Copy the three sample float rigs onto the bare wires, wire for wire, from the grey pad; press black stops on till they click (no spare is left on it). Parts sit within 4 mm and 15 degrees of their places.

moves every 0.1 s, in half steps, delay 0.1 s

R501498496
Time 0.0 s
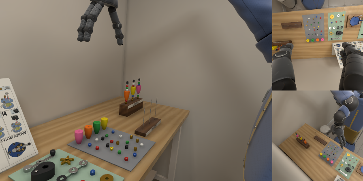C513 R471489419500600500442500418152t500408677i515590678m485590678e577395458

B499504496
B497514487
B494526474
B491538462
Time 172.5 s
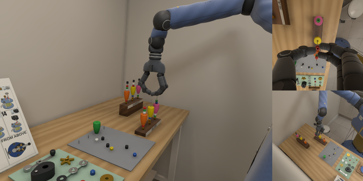C513 R525551468500600500588500453005t500484658i515514660m485510660e629432470

R496528497
R498530498
R499522496
R501516496
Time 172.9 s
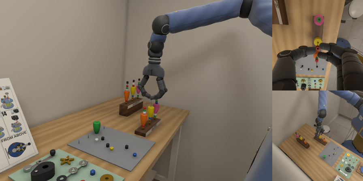C513 R524557468500600500588500453005t500484658i515514660m485510660e628435472

R501516496
R501524496
R498532498
R498530498e493518509
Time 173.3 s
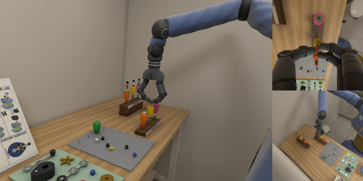C513 R524562468500600500588500453005t500484658i515514660m485510660e627438474

R501524496e493512505
R501512496
hold
hold
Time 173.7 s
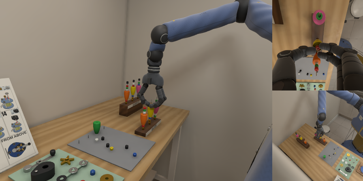C513 R524567468500600500588500453005t500484658i515514660m485510660e625440475

hold
hold
Rt500499500i500501500m500501500
Rt500497500i500503500m500503500
Rt500496500i500504500m500504500
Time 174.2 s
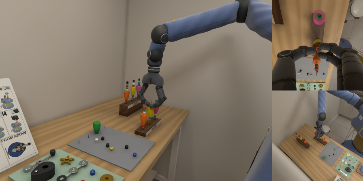C513 R524567468500600500588500453006t500484658i515514660m485511660e625440475

Rm500505500
Rt500499500m500505500
hold
R500494498
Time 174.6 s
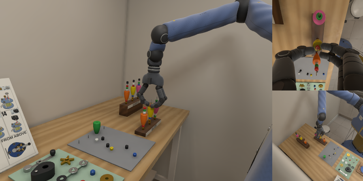C513 R524567468500600500588500453014t500480658i515518660m485516660e625440475

R500480498
R499462496
R499444496
R495434495500502500500
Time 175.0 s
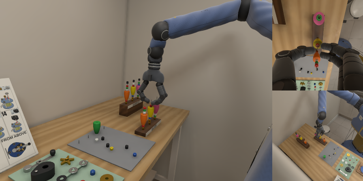C513 R524561468500600500588500453014t500481658i515518660m485518660e627439474

R477444480500510500500
R457464465500520498500e456484485
R442482458500528498500e439494486
R434492455500532500500e436506492
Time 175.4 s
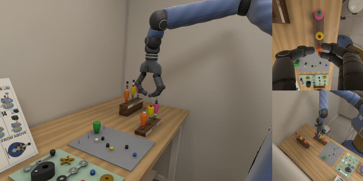C513 R518551463500600500583500444014t500481658i515518660m485518660e624433470

R439500452500534500500
R441504452500536500500
R440508454500536500500
R438510454500534500500
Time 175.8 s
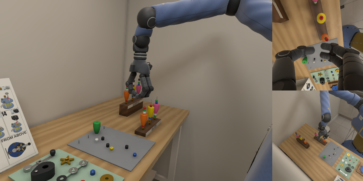C513 R505552454500600500565500424014t500481658i515518660m485518660e610435468

R438514454502534500500e435520490
R440516454502534500500e437520488
R442520454500534502500e439526490
R442524454500534502500
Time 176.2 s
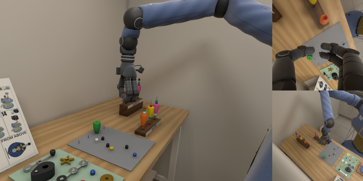C513 R491555444501600500543500410014t500481658i515518660m485518660e595438466

R442524456500534500500
R444530457500534500500
R446534459502534500500
R450538460502534502500e442536485
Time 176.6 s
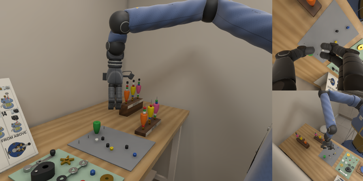C513 R479562435501600500518500402014t500481658i515518660m485518660e581445463

R451542462502534502500e443518475
R455546465500534502500e446516473
R459552467500534502500
R468560473500534500500
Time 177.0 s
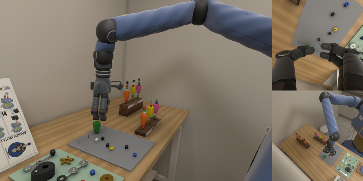C513 R468572428501600500491500400014t500481658i515518660m485518660e568450458

R477564480502534500500
R484562485502534502500
R491550491502528502500
R497534495500518502500
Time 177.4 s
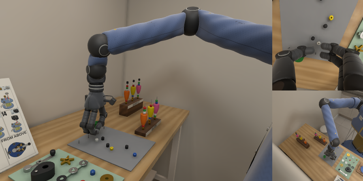C513 R464586425501600500466500406014t500481658i515518660m485518660e560462457

R501516496500508500500
hold
hold
hold
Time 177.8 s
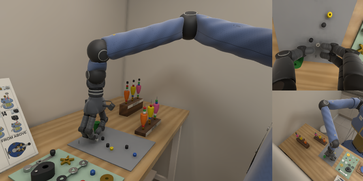C513 R463590424501600500461500408014t500481658i515518660m485518660e559466458

R498506498e496506499
R499516496e494510499
R499522496e494516501
R500522498e495520503
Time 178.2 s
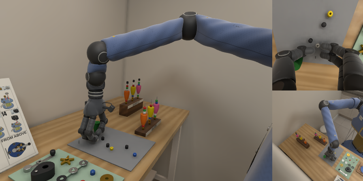C513 R463592424500600500461500408014t500481658i515518660m485518660e558467458

R500516498e499514504
R501510496
hold
hold
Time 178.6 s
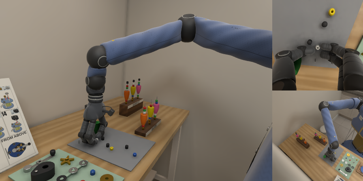C513 R463595424500600500461500408014t500481658i515517660m485517660e558469458

hold
Rt500506500i500495500m500495500
hold
Rt500505500i500495500m500495500
Rt500499500i500499500m500495500
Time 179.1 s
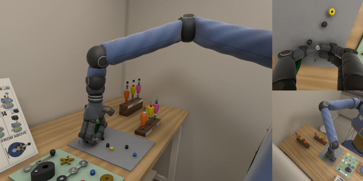C513 R463595424500600500461500408006t500485659i515514660m485514660e558469458

Rm500495500
Ri500500499m500495500
Rt500501499i500499499m500501500
hold
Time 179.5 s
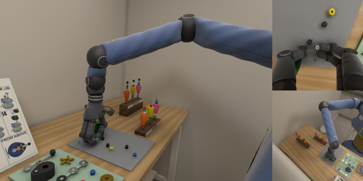C513 R463595424500600500461500408004t500484659i515514660m485508660e558469458

R500494498i500498500m500502500
R500486498t500501500
R500470498
R502452498
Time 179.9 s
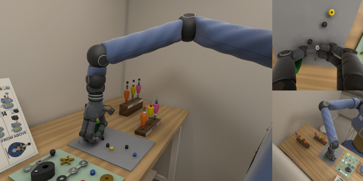C513 R463594424500600500461500408005t500485658i515513660m485510660e558469458

R508438503500496500500
R515434510500486500500
R524436516500476500500e532450503
R533438523500468500500e540446504
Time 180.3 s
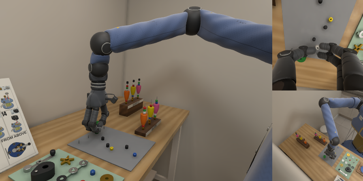C513 R466581426500600500468500405004t500485658i515513661m485510660e562461459

R538444526500466500500
R540450527500466500500
R542452529500466498500
R546456532498466498500
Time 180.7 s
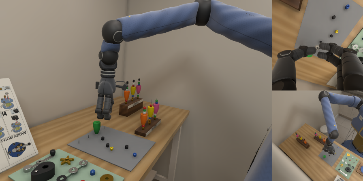C513 R475569432499600500493500400004t500485658i515513661m485510660e573450461

R547460534498466500500
R551462534500466500500e555464509
R553464535500466498500e552462504
R551466534500464498500
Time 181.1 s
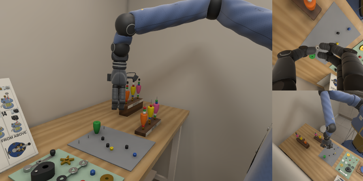C513 R486561440499600500519500402004t500485658i515513660m485510660e585442463

R551468536500464498500
R553472537500466500500
R553474537500466500500
R555474537500466498500e556476505
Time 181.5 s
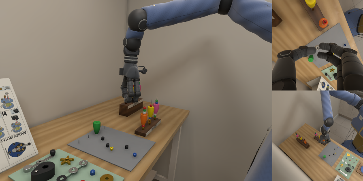C513 R497555449499600500544500410004t500485658i515513660m485510660e599435465

R555476537500466498500e554476503
R555476537500466500500e556480503
R557480539500466498500e556484503
R557482539500466498500e554486503
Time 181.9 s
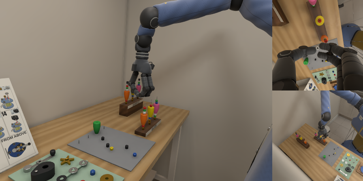C513 R510550457500600500566500425004t500485658i515513661m485510660e612429466

R557488539500466500500e554490504
R555490537500466500500
R544500529500470498500
R526510516500476498500
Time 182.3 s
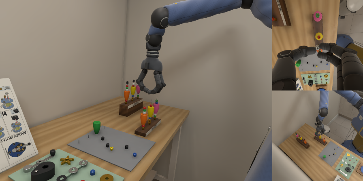C513 R522548466500600500583500445004t500485658i515513661m485510660e625426466

R509514506502486500500
R502506498502494500500
R501498496
hold
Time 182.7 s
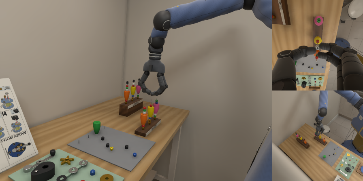C513 R524551468500600500588500453004t500485658i515513661m485510660e628427467

hold
R499516496
R499532494
R499532494
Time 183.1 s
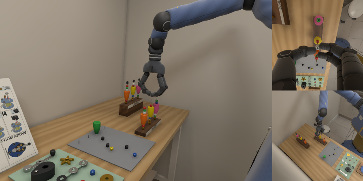C513 R524553468500600500588500453004t500485658i515513661m485510660e627428467

R501524496
R501518496
R501518496e495512505
R498522498e493514507
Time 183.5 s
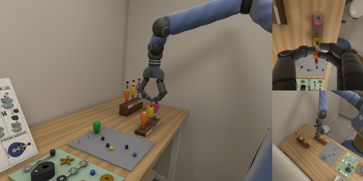C513 R524559467500600500588500453004t500485658i515513661m485510660e626431469

R498524498e493518509
R500516498e497514508
hold
hold
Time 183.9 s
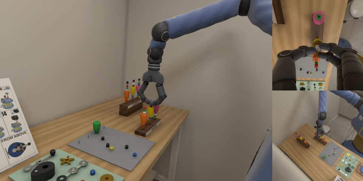C513 R524564467500600500588500453004t500485658i515513660m485510660e624433470

hold
hold
Ri500499500
Rt500499500i500501500m500501500
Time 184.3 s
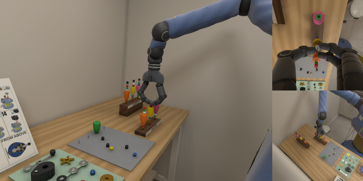C513 R524563467500600500588500453004t500485658i515513661m485510660e625433470

Rt500497500i500502500m500503500
Rt500496500i500504500m500504500
Rt500496500i500504500m500504500
Rt500499500m500505500
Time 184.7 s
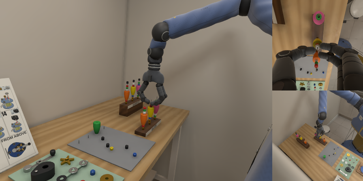C513 R524563467500600500588500453011t500481659i515516661m485513660e625433470

hold
R498494498i500500499
R498480498
R499462496
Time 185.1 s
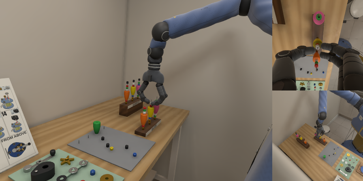C513 R524563467500600500588500453014t500481659i515518660m485517660e625433470

R496448487
R490444474
R474462445500496500500e477478482
R462486419500492498500e454486485
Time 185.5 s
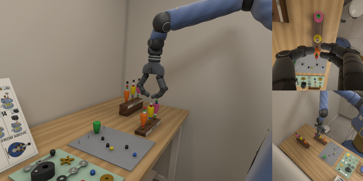C513 R523552464499600500588501453014t500481659i515518660m485517660e626428468

R456504408500490498500e443496489
R456514406498488500500e441504491
R458522408498488500500e438510492
R459528411500488500500e436514492
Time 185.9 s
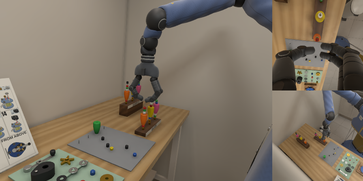C513 R513554444500600500592500460014t500481659i515518660m485517660e614426464

R461534415500488502500e434518492
R461540415498486502500e432524493
R464550419498486500500e428530493
R465558426500488500500e426536492
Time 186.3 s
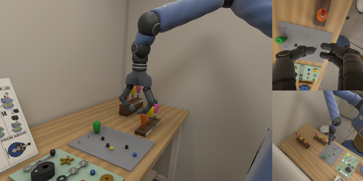C513 R505563426501600500595500470014t500481659i515518660m485517660e599429461

R470568433500488502500e430544497
R475574443500486502500e435550500
R484576461500486502500e447552504
R490570476500488502500e461548506
